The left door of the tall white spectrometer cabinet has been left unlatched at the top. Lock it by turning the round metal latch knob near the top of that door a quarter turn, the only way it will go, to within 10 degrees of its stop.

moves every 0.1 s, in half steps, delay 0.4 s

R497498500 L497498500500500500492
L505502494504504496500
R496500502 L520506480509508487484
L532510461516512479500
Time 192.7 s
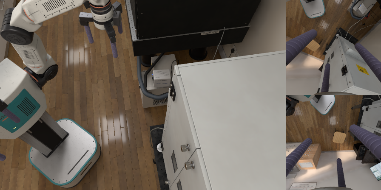C561 R390665305500600500560500580116e306654306 L466665395500600500560500580116e383653407

L541512448520516475491
L543516439521516473500
L544518435522516472492e483512459
L543516434521518470500e485504481
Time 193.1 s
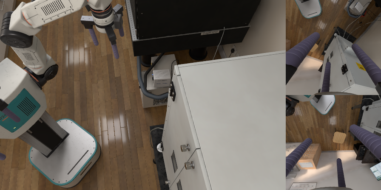C561 R390665306500600500560500580116e306654306 L469666392506600505563492578100e382654403

L540514431521518470492e487502494
L537516431521518470500e493500499
L538516427521518470492e499500499
L537514426521518470500e504502498
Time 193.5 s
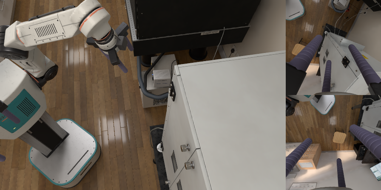C561 R390665305500600500560500580116e306654306 L479671378526595519568468566083e380657391

L534514423521518470491e510502498
L531514423521518470500e515504495
L531512426520518472492e521506492
L529512425520520472500e528508490
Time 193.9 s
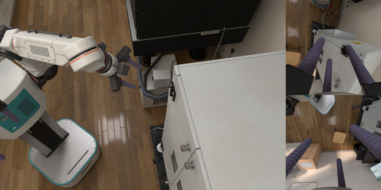C561 R390665305500600500560500580116e306654306 L488674362548583528566444550068e378657391

L529512425521520470492e526512483
L531514423521518470500e530518476
L531512423520518472500e537520474
L531512423521518473500e536522471
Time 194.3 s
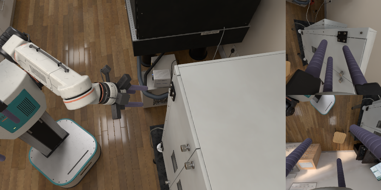C561 R390665305500600500560500580116e306654306 L496678345568566533558425531051e381658389

L531510423521518470500e536526465
L532510424521518470500e535530464
L532510427521518473500e537534464
L536508433521518473500e542534471
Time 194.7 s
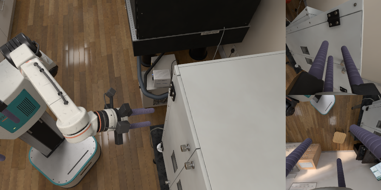C561 R390665305500600500560500580116e306654306 L503681328584545531544411510043e387662385

L539508438521520470500e545536476
L545506452520518472500e544534480
L552502468516514476500e538532481
L555498490512510484500e535528485
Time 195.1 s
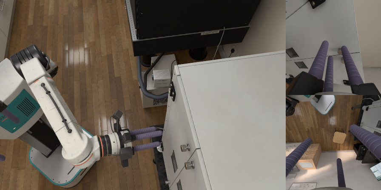C561 R390665305500600500560500580116e306654306 L510684311594522525525404490043e394667378

L551498503
L542496510
L532496512
L522496509
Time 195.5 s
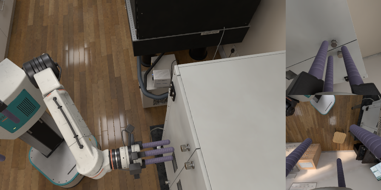C561 R390665305500600500560500580116e306654306 L521685300599502516506403476043e403674373

L512498505500500500460
L506496502499500499460
L503496503499500499460
L500498503500500500464
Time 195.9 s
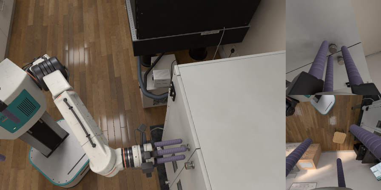C561 R390665305500600500560500580116e306654306 L530685302599500515504403474043e408678372

hold
hold
hold
hold
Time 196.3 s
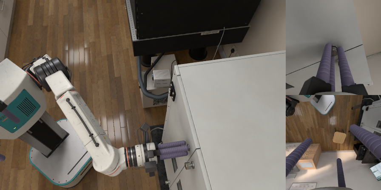C561 R390665305500600500560500580116e306654306 L532685302599500515504403475022e410680372

L500498500517502502500
L500498500536502505500
L500498500557502508500e491506486
L499498499571502510500
L499498499579500511500
L499498499581500511500
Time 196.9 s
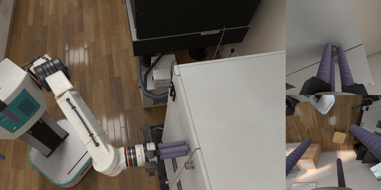C561 R390665305500600500560500580116e306654306 L532685302599500515505406466021e410680372

L499498499581502511500
L499498499583502512500
L500498500583500512500
L500498500580500512500
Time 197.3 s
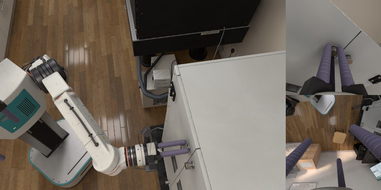C561 R390665305500600500560500580116e306654306 L532685302599500515511431428021e408680370

L499498499574500510500
L499498499561500509500
L499498499536500505500
hold
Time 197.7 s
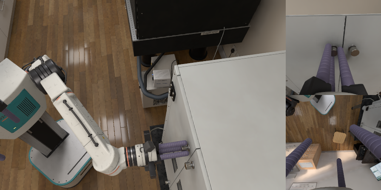C561 R390665305500600500560500580116e306654306 L532685302599500515515487402021e407680369

L499498499504502501500
hold
hold
L499498499503500500520
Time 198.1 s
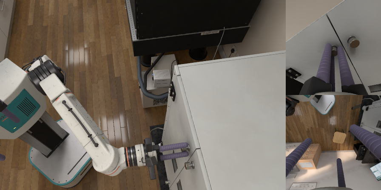C561 R390665305500600500560500580116e306654306 L532685302599500515514529405021e406680369

hold
hold
hold
L493496505
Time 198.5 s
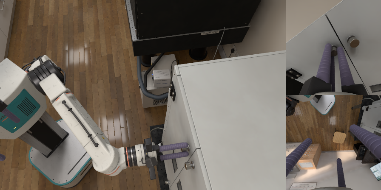C561 R390665305500600500560500580116e306654306 L532685302599500515514530406021e406680369

L478496504
L457498500
L435498496e482478514
L417498491500500500528e481474521
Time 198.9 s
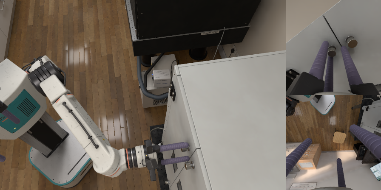C561 R390665305500600500560500580116e306654306 L532685301599500515514531406041e406680369

L417498491e480478517
L426498493e481484510
L446498495e492492506
L466500496e502498504
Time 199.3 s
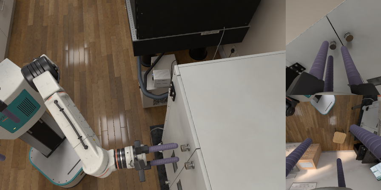C561 R390665305500600500560500580116e306654306 L521685300599500514514531406041e401676370

L486500501e507502501
L496498504e504504498
hold
hold
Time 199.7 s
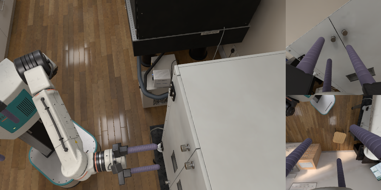C561 R389665305500600500560500580116e306654306 L507685298599500514514531406069e396671374

hold
hold
L497496503
L496496504
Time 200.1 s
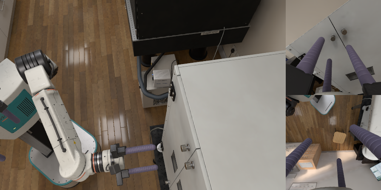C561 R390665305500600500560500580116e306654306 L506685298599500515514531406069e397670375

hold
hold
L499498504
hold
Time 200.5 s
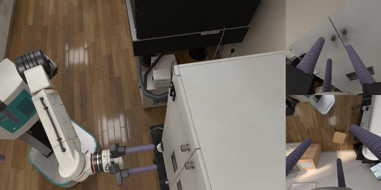C561 R390665305500600500560500580116e306654306 L506685298599500515514531406069e396670375

hold
hold
hold
hold
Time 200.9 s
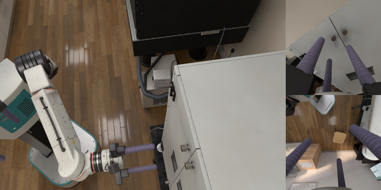C561 R390665305500600500560500580116e306654306 L506685298599500515514531406069e396670375

hold
hold
hold
hold
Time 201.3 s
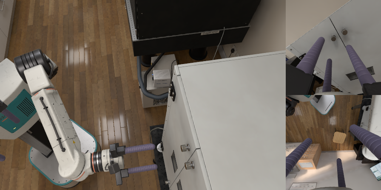C561 R390665305500600500560500580116e306654306 L506685298599500515514531406069e396670375

done
